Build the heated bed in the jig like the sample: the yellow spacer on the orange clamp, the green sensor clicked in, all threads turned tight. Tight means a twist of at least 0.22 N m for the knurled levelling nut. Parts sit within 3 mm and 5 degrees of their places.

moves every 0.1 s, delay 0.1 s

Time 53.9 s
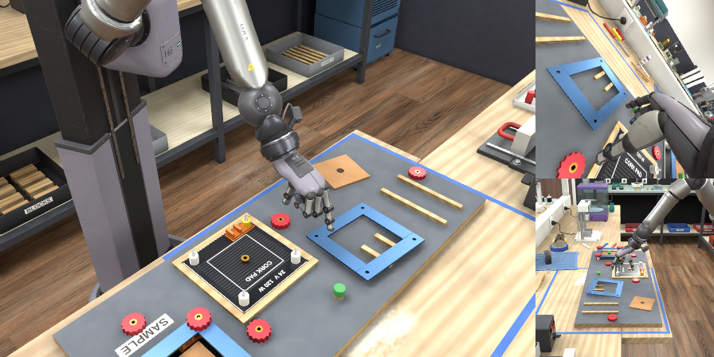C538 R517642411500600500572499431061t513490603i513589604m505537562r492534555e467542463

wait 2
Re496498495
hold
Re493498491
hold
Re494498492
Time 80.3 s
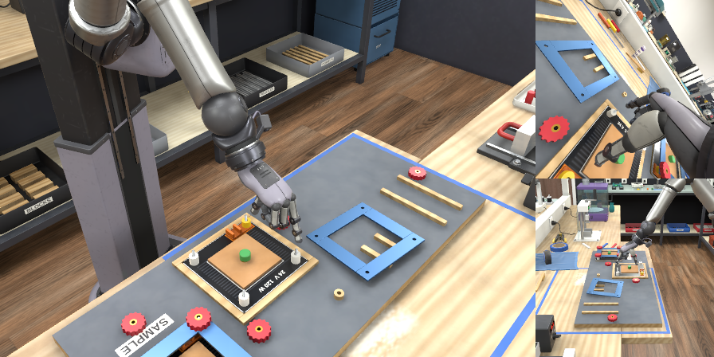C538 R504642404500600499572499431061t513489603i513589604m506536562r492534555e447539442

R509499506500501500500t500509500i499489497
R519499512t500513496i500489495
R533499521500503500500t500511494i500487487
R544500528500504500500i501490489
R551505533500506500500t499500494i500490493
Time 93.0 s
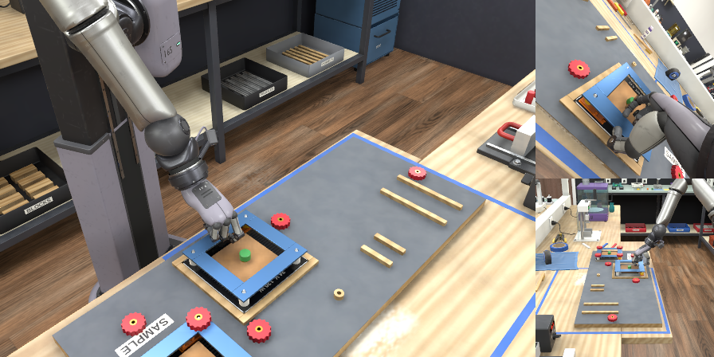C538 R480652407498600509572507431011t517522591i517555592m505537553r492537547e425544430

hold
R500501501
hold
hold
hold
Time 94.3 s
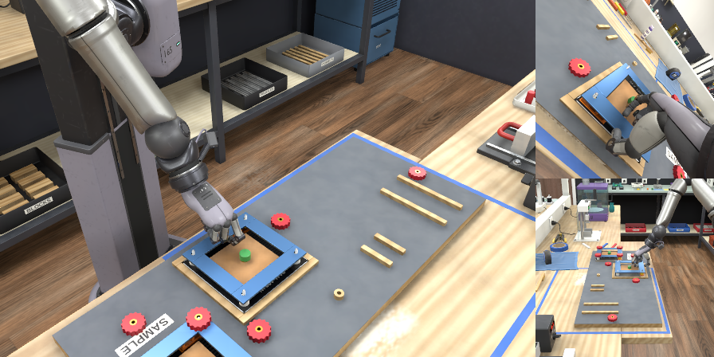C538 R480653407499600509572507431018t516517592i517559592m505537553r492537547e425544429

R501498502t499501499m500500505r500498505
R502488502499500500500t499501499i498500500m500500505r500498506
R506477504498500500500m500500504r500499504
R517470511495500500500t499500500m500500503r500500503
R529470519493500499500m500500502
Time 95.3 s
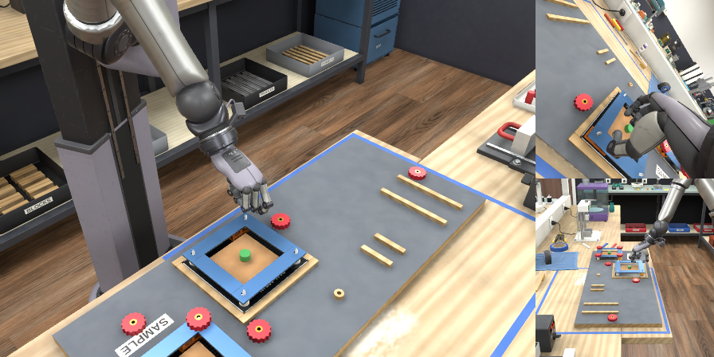C538 R493642415500600500572500430018t514518591i514560592m505537562r492534555e437535442

R500499501
hold
hold
Rt500498503i499503504
Rt500491510i498512511
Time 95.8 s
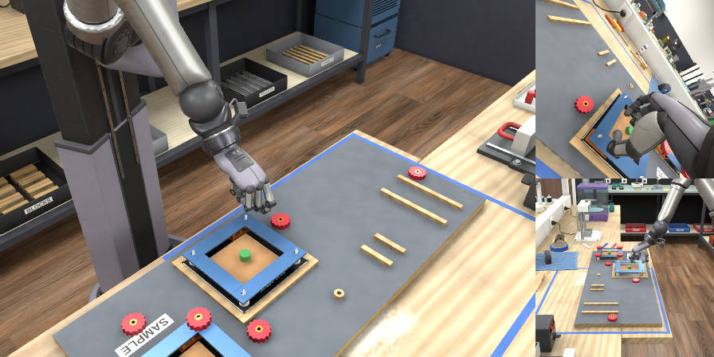C538 R493642415500600500572500431019t514518591i514561593m505537562r492534555e437535442

Rt501480513i498522512
Rt501476509i500522507
Rt499481503i501516501
hold
Rt498495499
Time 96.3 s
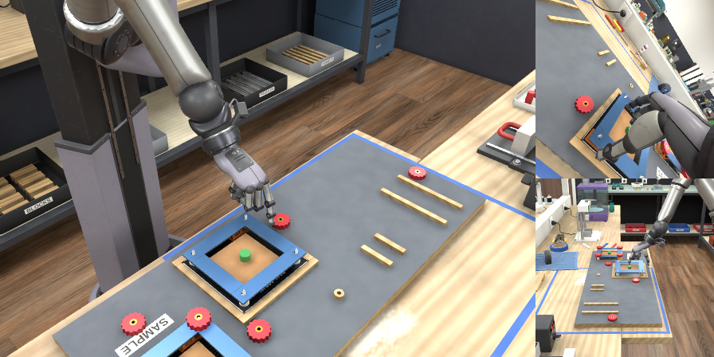C538 R493642415500600500572500431060t513491603i513589604m505537562r492534555e437535442

hold
hold
R510499506500505500500t500507501i500493501e512500506
R520500512500511500500t500516502i500484502e529499517
R530506518499520500500t500516503i500484503m500500499r500500499
R534514520499525500500t500503500i500496500m500500501r500500501
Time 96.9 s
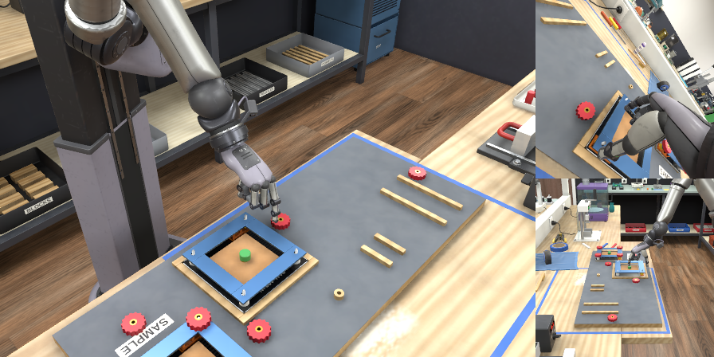C538 R499642418500600500564500423042t513502605i513576606m505537562r492534555e446535448

R527520517500523500500t500501499i500498499r500500501
R516521511500517499500t500498499i500501499m500500501r500500501
R505517504500509499500t500502500i500499500
R500510501t500512500i500487500m500500499r500500499
R500505501t501529497i502470496m500500497r500500497
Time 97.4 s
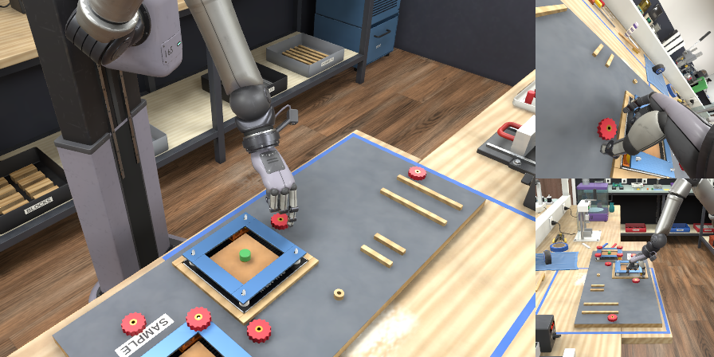C538 R506650422500600500543500410037t513505605i513572606m505537563r492534556e461541454

R500502501t500502500i500497500m500500499r500500499
Rt500491500i500512500m500500501
Ri499519501r500500501
Rr500500501
hold
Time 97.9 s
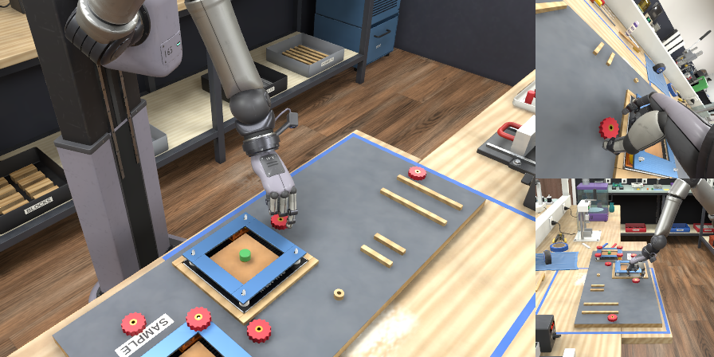C538 R506651422500600500544500410037t513506605i513573605m505537562r492534555e462541453

hold
R500504503t500504500i500495500
R499509504
R499512503i500495500
R499512502t500503500i500495500
Rt500503500i500495500
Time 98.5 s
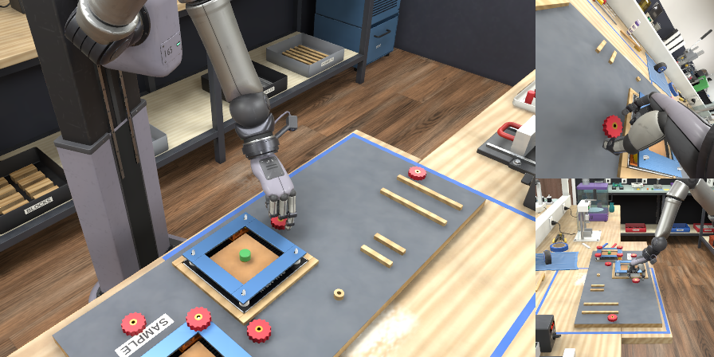C538 R506654422500600500544500410032t513509605i513568605m505537563r492534555e463544451

Ri500495500
R500500501t500503500i500495500
Rt500504500i500495500
Rt500504500i500495500
Rt500504500i500495500
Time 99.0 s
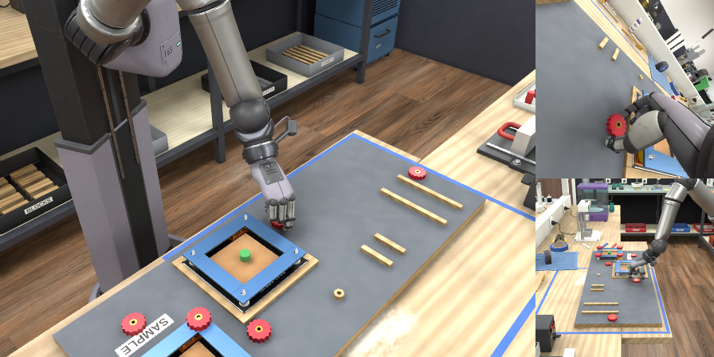C538 R506656423500600500544500410025t513511605i513561605m505537563r492534555e463544451

Rt500505500i500495500
Rt500505500i500495500
Rt500504499i500496499
Rt500508499i501492498m500500498r500500498
Rt501512498i502488497m500500497
Rr500500497
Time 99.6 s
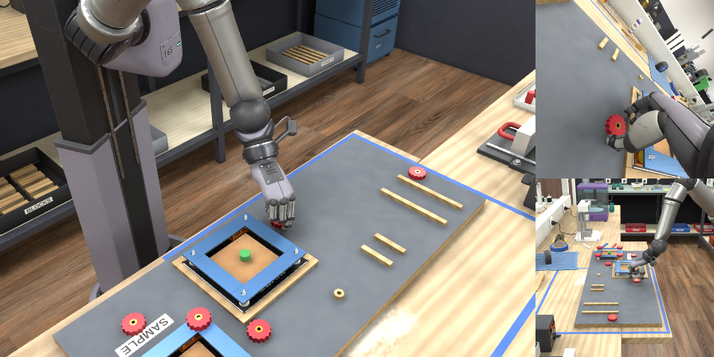C538 R506656422500600500544500410021t513514605i513558605m506537562r492534555e463544451

Rt501513498i502488497m500500497
Rm500500497r500500498
Ri501488497r500500498
R500498501500501500500m500500497r500500498
R500490501500504500500
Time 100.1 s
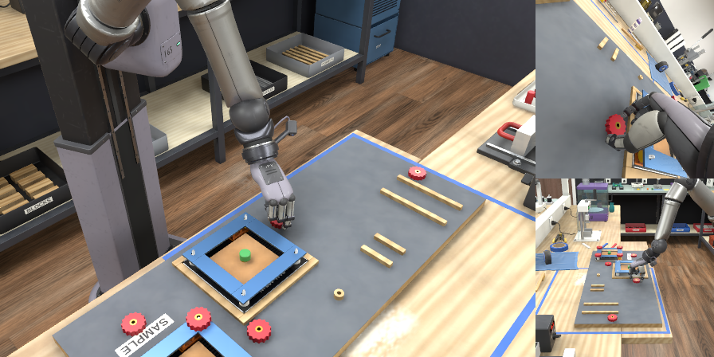C538 R506656422500600500544500410020t513514605i513558605m506537557r492534551e463544451

R497481500500508500500m500500498r500500498
R490473498500516500500m500500498r500500498
R481471495500525500500
R472477492500530500500
R467485491500530501500m500501498r500501499
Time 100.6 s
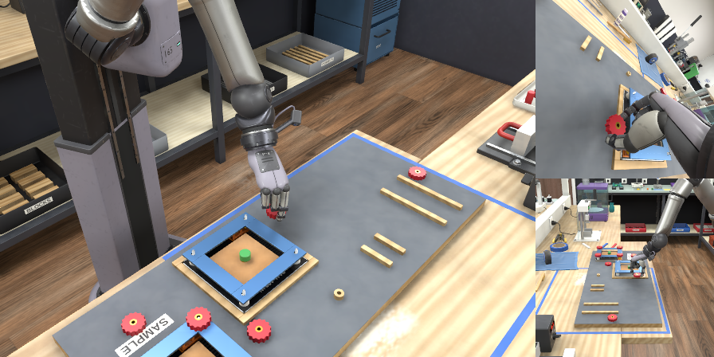C538 R500646421501600500518500402020t513514605i513558605m506537554r492534549e461537459

R469493491500524501500
R475498493500517501500
R485501496500509500500
R493503499r500501499
R498504501
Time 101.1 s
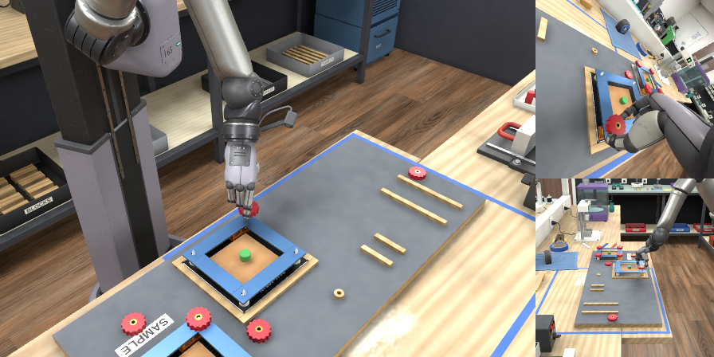C538 R491644417500600500493500400021t513514605i513558605m506538552r492535548e458536458

hold
hold
hold
hold
R499500501
R499501501
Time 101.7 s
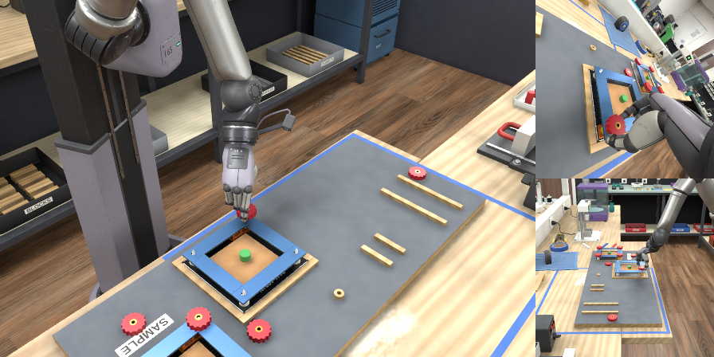C538 R490646417500600500493500400021t513514605i513558605m506538552r492536547e459536458

R499502502
R499503502
R499503502
R500503501
R500504501
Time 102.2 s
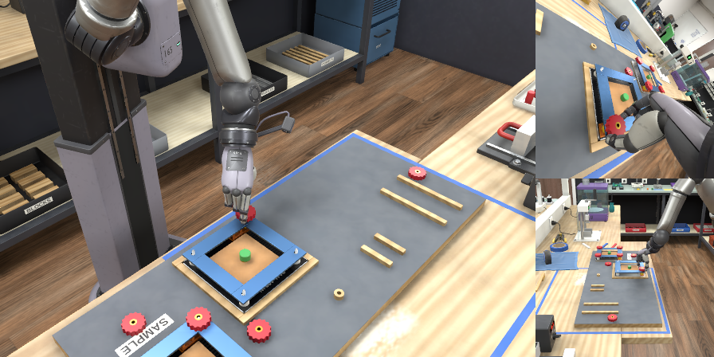C538 R490647418500600500493500400021t513514605i513558605m506538552r492536547e460537458

R500504501
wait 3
R500500501t500506499i501494499
R500499501t500499500i500500501
Rt500498500i500502500
R501499501t500497500i500503500
R506500503t500497500i500503499
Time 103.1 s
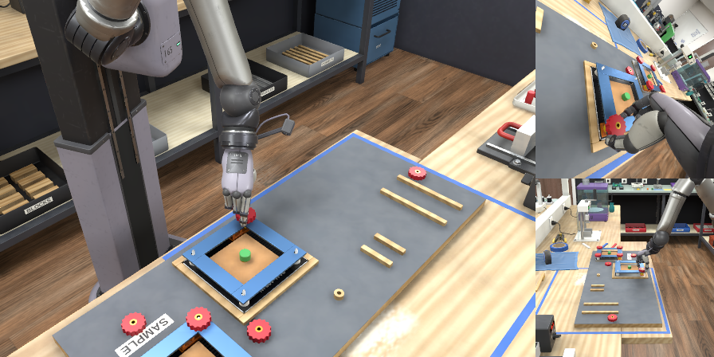C538 R490648418500600500493500400024t513513605i513559606m506538552r492536547e461538458

R512500505t500493500i500510500m500499502r500499502
R515500504t500490500i500514500m500499505r500499504
R513499503t500494500m500500506r500500505
R511499513m500500505r500499505
R505499523m500500505r500499504
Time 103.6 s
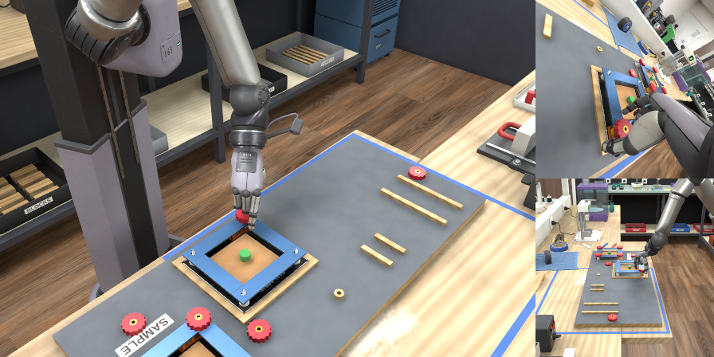C538 R495648419500600500493500400039t513504605i513574606m506537557r492535551e462539458

R482499524r500499503
R461499513m500500503r500500502
R460499491e490491503
R475499476i498490501e493499492
R512498475i499493500
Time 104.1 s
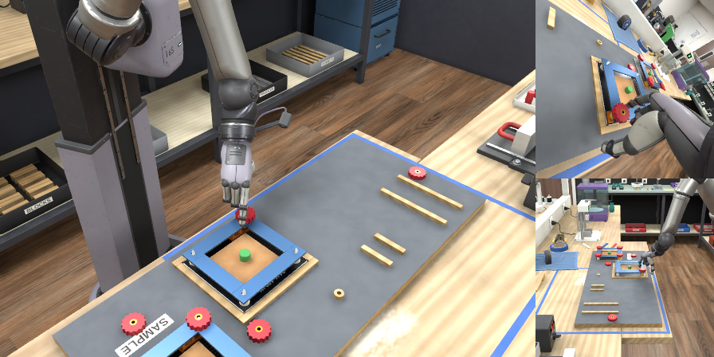C538 R485648421500600500493500400040t513504605i513576605m506537562r492534555e460536461

R540500486i499498500
R540500510i499501500
R520500529
R484499530
R459498517e493487518
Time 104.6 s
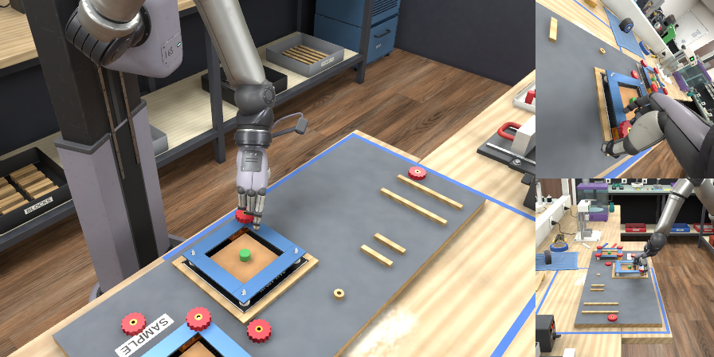C538 R496648423500600500493500400039t513504605i512575605m506537562r492534555e463538462

R459499491e491491505
R474499475i497490501e494498492
R512498474i498493501
R539500485i500498500
R540501510
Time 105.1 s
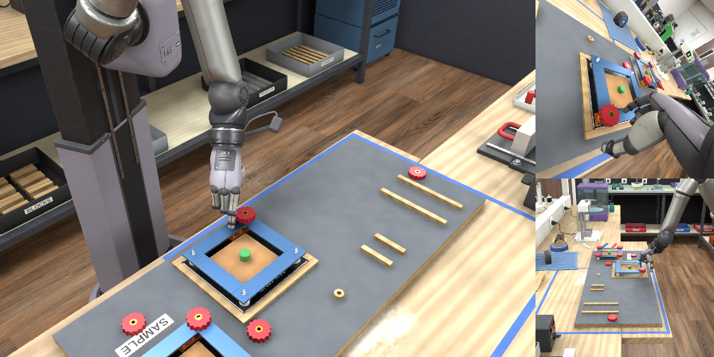C538 R488648417500600500493500400039t513504605i513574606m506537562r492534555e462538460

R520500529i500501500
R484498531i500501500
R459498517
R459499491e492492506
R475499475i496490501e495499492
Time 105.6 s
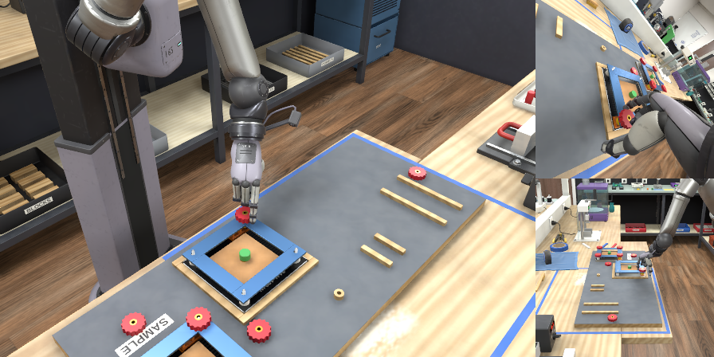C538 R489648424500600500494500400044t513504605i516583604m506537562r492534555e462536465

R512498474i498493500
R540500486i499498500
R540501510i500501500
R520500529
R484498530
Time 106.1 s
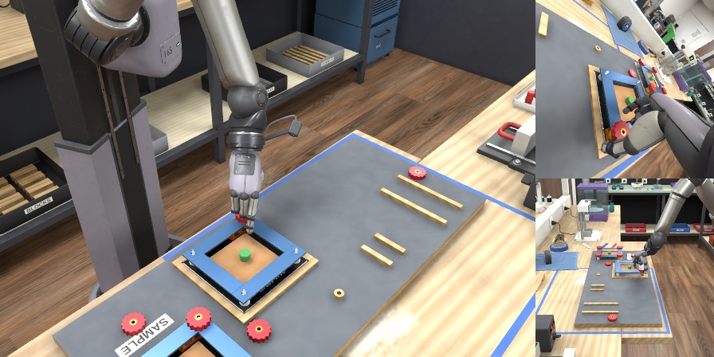C538 R496649419500600500493500400039t513504605i512574605m506537562r492534555e464539462

R459498517e494488522
R459499492e494492508
R475499475i497491501e496499493
R512498474i498493501
R539500485i499498500
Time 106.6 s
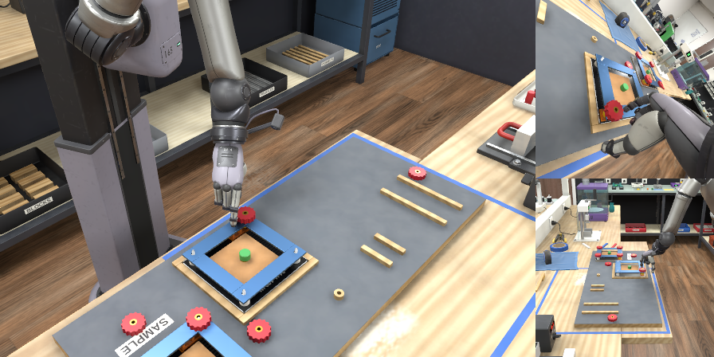C538 R485648419500600500493500400040t513504605i513575606m506537562r492534555e463537464

R540500510
R520500529i500501500
R484498531
R459498517e496489524
R459499491e495493510
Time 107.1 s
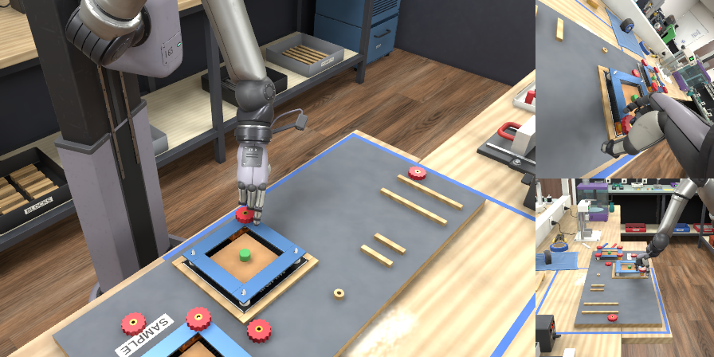C538 R493648425500600500494500400042t513504605i515580605m506537562r492534555e464537468

R475499475i498490501e498500493
R512498474i499494500
R539500485i500499500
R539501510
R520500529
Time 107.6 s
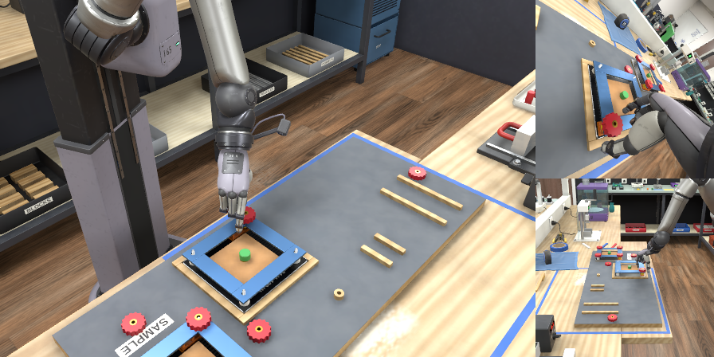C538 R493648417500600500493500400039t513504605i513574606m506537562r492534555e465539463

R484498531
R459498517e496490526
R459499491e496494512
R475500475i496490501e499501494
R512498474i498493500
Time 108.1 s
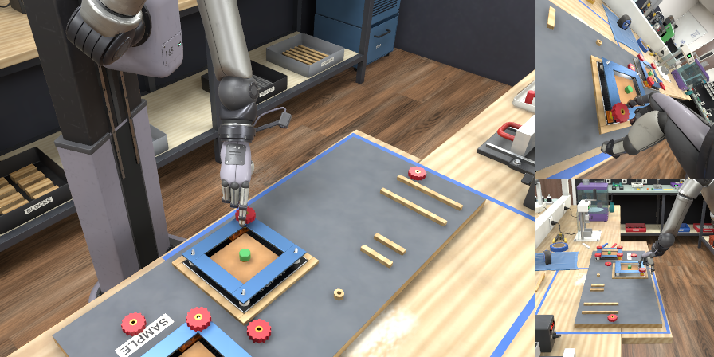C538 R486648422500600500493500400041t513504605i514577605m506537562r492534555e465537469

R540500486i499498500
R540500510i500501500
R520499529
R484498530
R459498517e498491529
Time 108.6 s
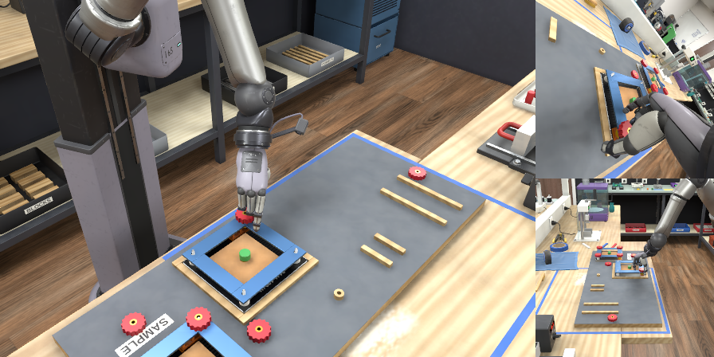C538 R495648424500600500493500400040t513504605i513575606m506537562r492534555e466539468

R459499492e499495514
R475500475i496491501e500501495
R512498474i498493500
R539500485i499498500
R539500509
